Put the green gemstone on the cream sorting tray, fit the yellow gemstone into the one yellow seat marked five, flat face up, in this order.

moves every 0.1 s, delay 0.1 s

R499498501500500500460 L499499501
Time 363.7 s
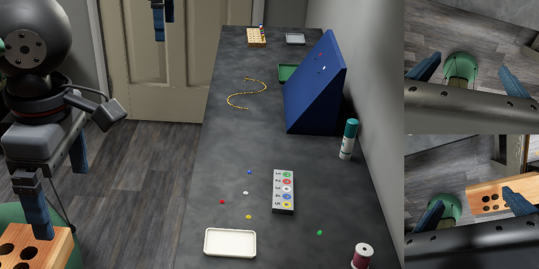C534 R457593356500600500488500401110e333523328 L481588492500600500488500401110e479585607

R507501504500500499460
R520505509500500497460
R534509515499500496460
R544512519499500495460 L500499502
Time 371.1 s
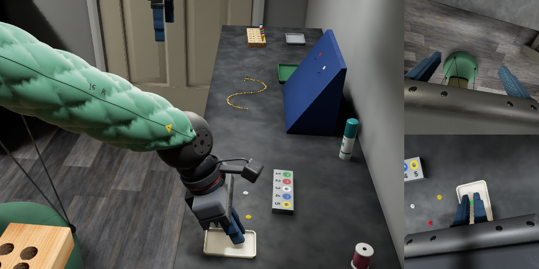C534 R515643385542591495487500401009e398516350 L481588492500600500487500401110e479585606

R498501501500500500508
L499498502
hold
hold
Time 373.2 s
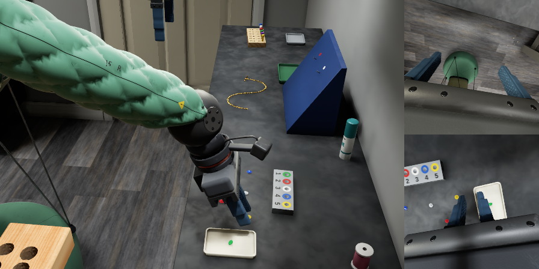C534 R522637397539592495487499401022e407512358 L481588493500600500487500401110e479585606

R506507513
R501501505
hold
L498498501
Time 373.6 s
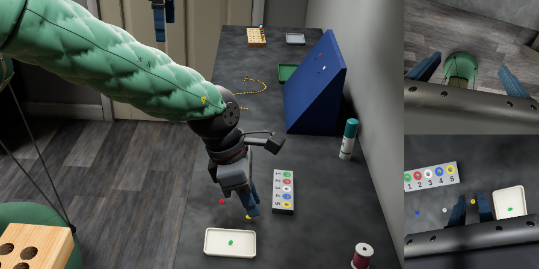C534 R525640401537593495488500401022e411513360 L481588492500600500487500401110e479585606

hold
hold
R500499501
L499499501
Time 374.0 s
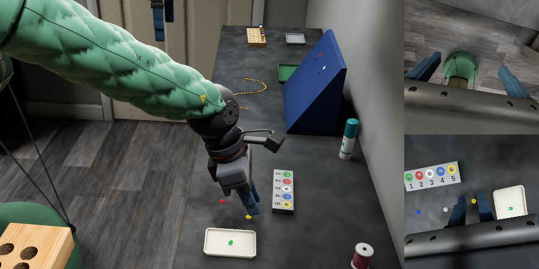C534 R525640402537593495488500401022e411513361 L481588492500600500488500401110e479585606

hold
hold
hold
R499499500498500492500e503509497 L499498501
R499499500497500485500
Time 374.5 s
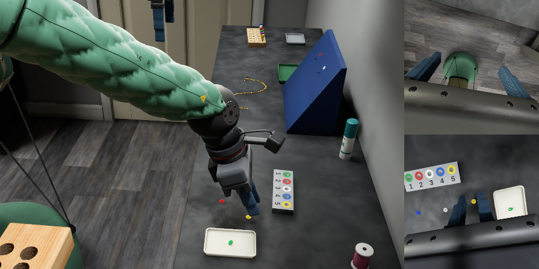C534 R525640401538592495488500401022e410514360 L481588492500600500487500401110e479585606

R497499500498500481500
R497499502498500481500
R497501502498500481500
R498501501498500481500
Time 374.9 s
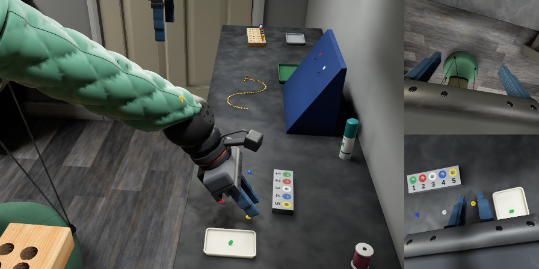C534 R524641402560579491487499401022e404521351 L481588492500600500488500401110e479585606

R498501500498500480500e489545474
R498501501498500480500e494539482
R499500502498499480500e498534488
R499501502498499480500e501534491
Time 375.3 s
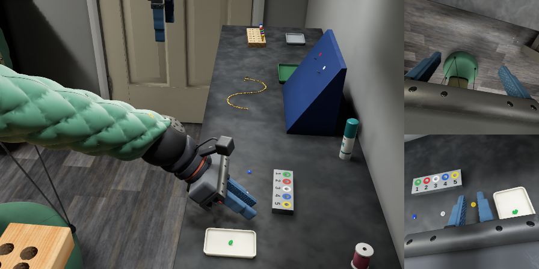C534 R524642402579560489487500401022e399537342 L481588492500600500488500401110e479585606

R498503500498500480500e509523499
R498504500498500482500e518508509
R499503502498499488500e519500512
R500502502
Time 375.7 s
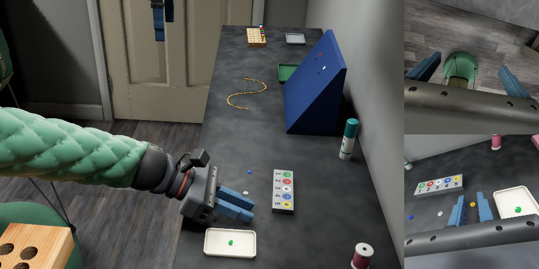C534 R524644401592538488487500401022e402541343 L481588492500600500487500401110e479585606

R499501501
hold
hold
R499499501500500500497
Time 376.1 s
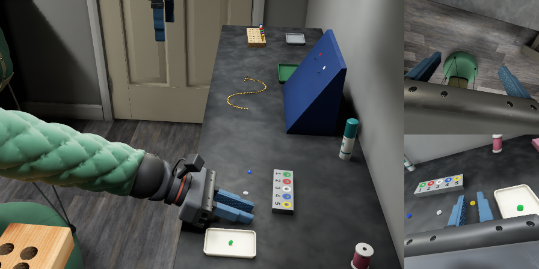C534 R524644402593535488488500401022e402541343 L481588492500600500487500401110e479585606

R499499501500500500496
hold
R499499500500500501497
hold
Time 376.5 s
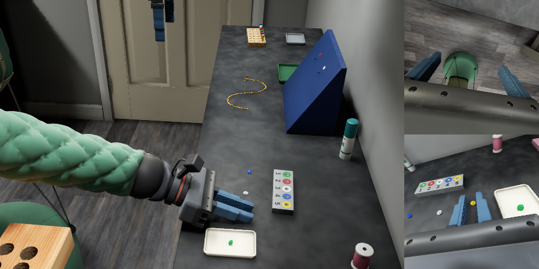C534 R524644402593535489488500401015e402541343 L481588492500600500488500401110e479585606

R499499500499500500497
hold
R499499501500500500497
hold
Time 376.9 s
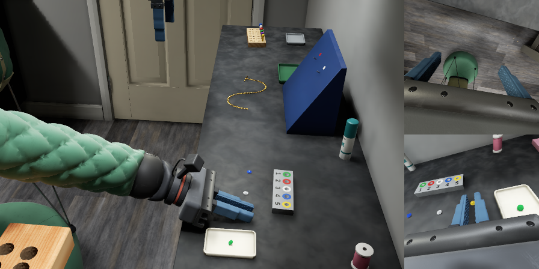C534 R524644402593535489488499401010e402542343 L481588492500600500488500401110e479585606

R499499500500501501497
Re509499506
hold
hold
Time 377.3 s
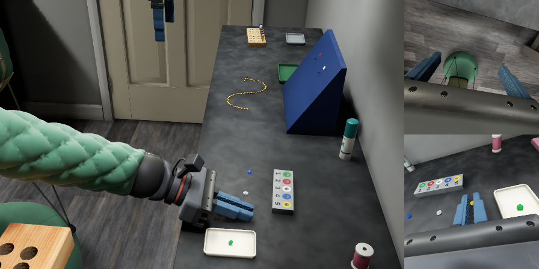C534 R524644402593536488487500401009e403541343 L481588492500600500488500401110e479585606

hold
hold
R499498501501504507500e517481518
R499497501502508513500
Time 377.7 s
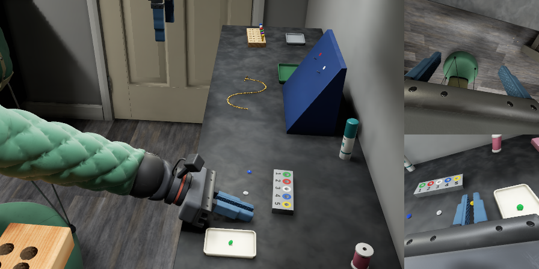C534 R524644402591539487485500401009e404538345 L481588492500600500488500401110e479585606

R499495503502510517500
R499494502503511517500e523462533
R498494502504511517500
R498495502504511517500e519473529
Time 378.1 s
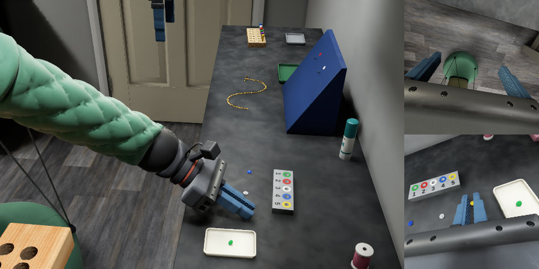C534 R523643402577559477471500404009e411521356 L481588492500600500487500401110e479585606

R498495502505511517500e512488517
R498496502506511516500e508501506
R497497502507510516500e509506505
R497497503507510516500
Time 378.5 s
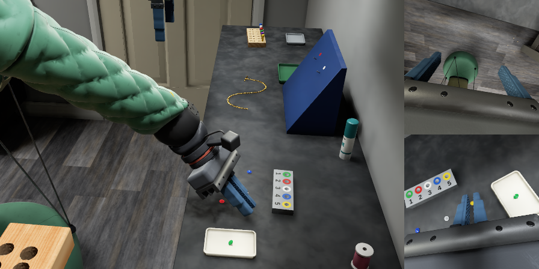C534 R523643402557577473457500410009e413518359 L481588492500600500488500401110e479585606

R498496504508510516500
R497496505508510516500e514498514
R496498503509511515500
R496499502510511515500
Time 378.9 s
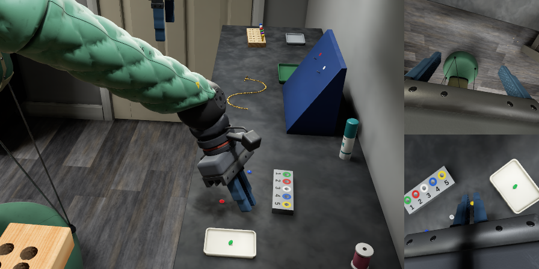C534 R522642404535591476444500417009e415516363 L481588493500600500488500401110e479585606

R497499502510511514500
R497499503510510514500
R497498503511510513500
R497499503511510513500
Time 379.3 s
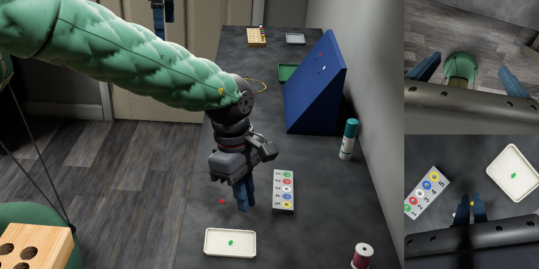C534 R521642404514598487433500426009e417520362 L481588492500600500487500401110e479585606

R497499502512511512500
R497500503512511512500e512523500
R498500502512510511500
R498500503513510511500
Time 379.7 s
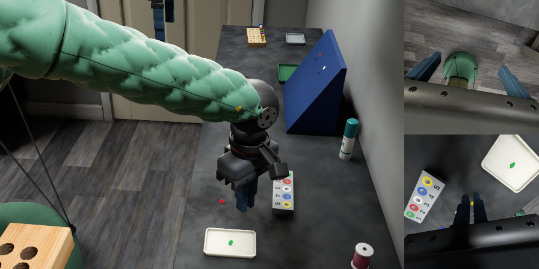C534 R521643405496600504422500437009e419527360 L481588492500600500487500401110e479585606

R497500502514510510500
R497500502514510510500e511520502
R498501502515511509500e512511507
R499500503514511508500e515507511
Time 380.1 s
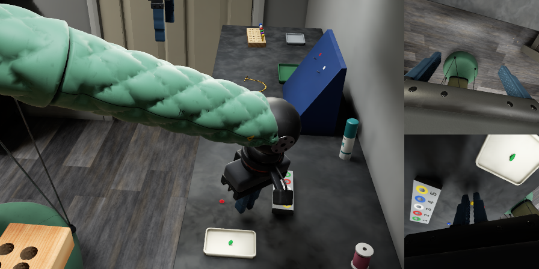C534 R520644406485595526414500450009e419532359 L481588492500600500488500401110e479585606

R499501501515511508500e514508510
R499501501514509507500e514508511
R499501500509506504500e513507510
R499501501504502502500
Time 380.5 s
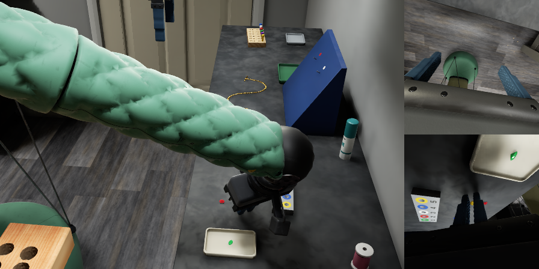C534 R520645406481587545408500461009e422532361 L481588492500600500488500401110e479585606

hold
R498499501500500500505
hold
hold
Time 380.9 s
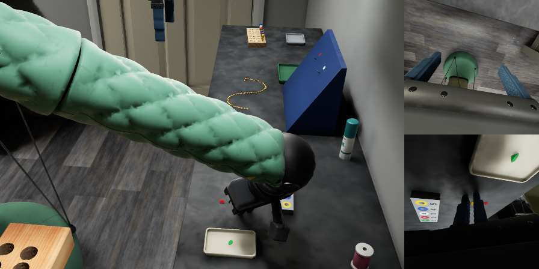C534 R520645406481587546408500461012e422532361 L481588492500600500487500401110e479585606

hold
R499498500498500499510
R500495499493500497500e506498507
R500492498487500494500e503493506
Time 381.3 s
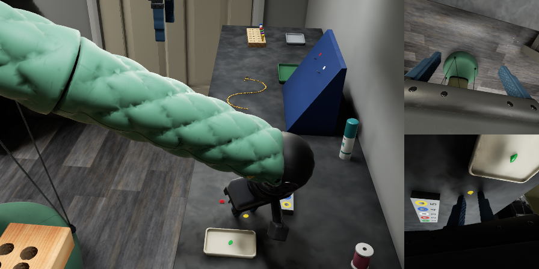C534 R520645405482589543408500461024e421530361 L481588492500600500488500401110e479585606

R501491496484500493500e502493505
R502492494483500493500e503493506
R503494493483500493500e507489512
R503495493483500492500e508488514
